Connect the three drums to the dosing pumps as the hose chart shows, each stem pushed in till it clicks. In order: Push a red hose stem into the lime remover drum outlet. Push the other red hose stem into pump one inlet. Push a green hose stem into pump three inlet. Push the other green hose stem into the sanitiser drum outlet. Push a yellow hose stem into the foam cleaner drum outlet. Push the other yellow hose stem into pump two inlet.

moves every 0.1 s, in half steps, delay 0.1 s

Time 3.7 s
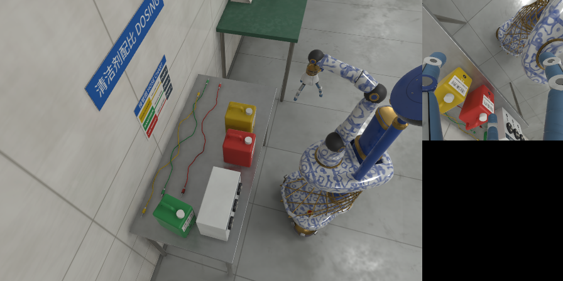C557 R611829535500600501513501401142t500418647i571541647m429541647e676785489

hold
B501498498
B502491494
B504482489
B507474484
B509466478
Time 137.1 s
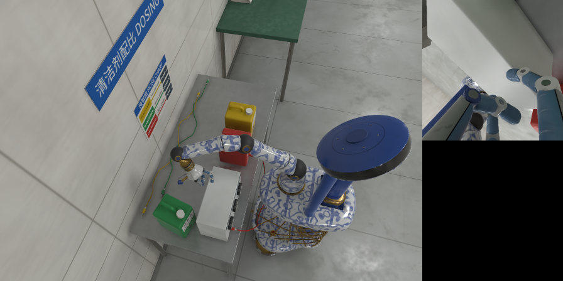C557 R469862412546583469513529595046t500528602i528516646m472516647e520812443

R477512511492554498500e525484540
R477512511491554500500
R477512511490554502500
R475514510492554503500
R475516510494554504500
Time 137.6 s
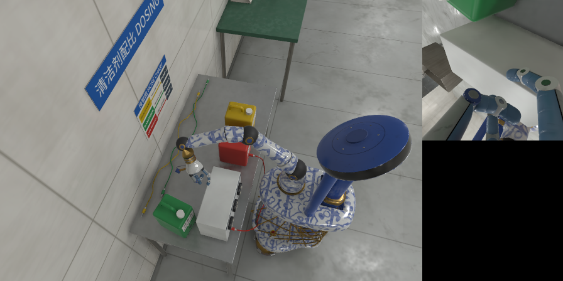C557 R462865414527579444556534575046t500528602i528516646m472516647e526808453

R471518508494554504500
R471522508495554504500
R470526505497552505500
R471530503497554505500
R469538504497554505500
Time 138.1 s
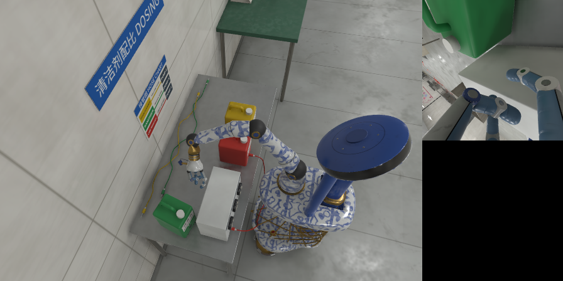C557 R453871415495576435583539539046t500528602i528516646m472516647e535801456

R467546503499554506500
R462564499501554507500e509494500
R461584493503550508500
R462604487504536506500
R465618480
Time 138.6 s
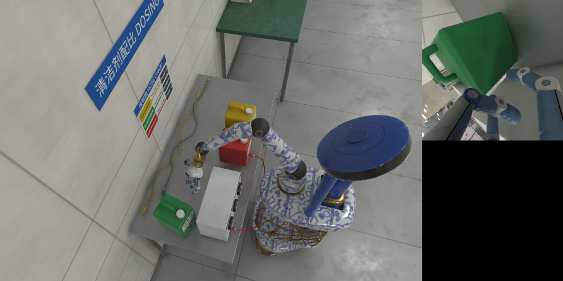C557 R443886416462574444590543496046t500528602i528516646m472516647e537799456

R472620472504492502500
R480614469504472502500
R489586474504466500500
R496558478503470499500
R498528477502482501500
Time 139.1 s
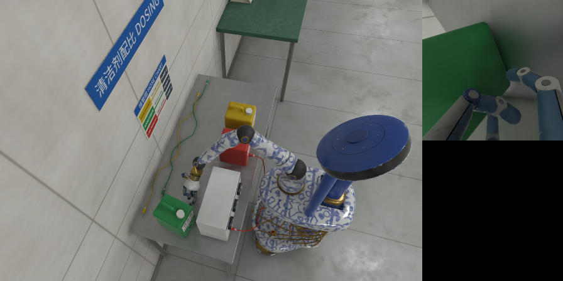C557 R436914410467575443590543504046t500528602i528516646m472516647e521817458

R496508473
R496500469
R496498469
R497500471
R495500470m496498501
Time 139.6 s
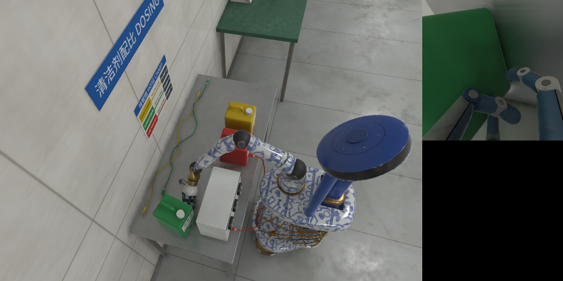C557 R435917403471575441589543511045t500528602i528516646m475517646e517821455

R492502467m489495502
R492502462m480492504
R490504457m478494505
R489504456m475495505
R489502456m473497505
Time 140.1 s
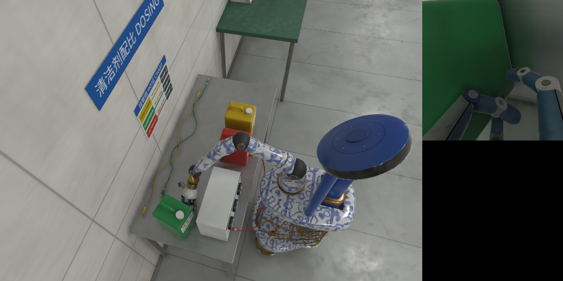C557 R435917398472575441589543512042t500528602i528516646m484521642e516821451

R490500457m472497504
R490500457m474496504e491508487
R490500461m479493504
R491500473m487488504
R494500486t500500501m497482504
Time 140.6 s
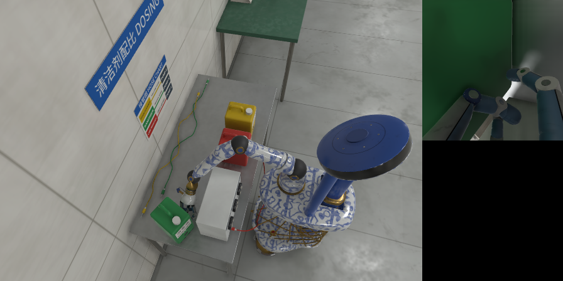C557 R434917390472576441589543513053t500529602i528516646m469530645e514823447

R499500511t500499502m501480503
R502500532m502479502
R499500529
Rm502488500
Rt500501499m501489499
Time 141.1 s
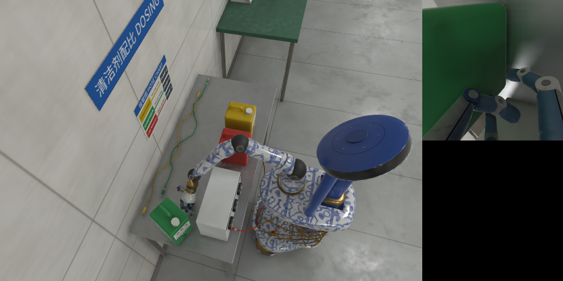C557 R434917393471575440589544512047t500528603i528516646m468513650e515822449

R500498500m501487499
R498498499500502500500m501486499
R499498502500500500500m501485499
R504490511503492499500m501484498
R511480523505482498500m501484497
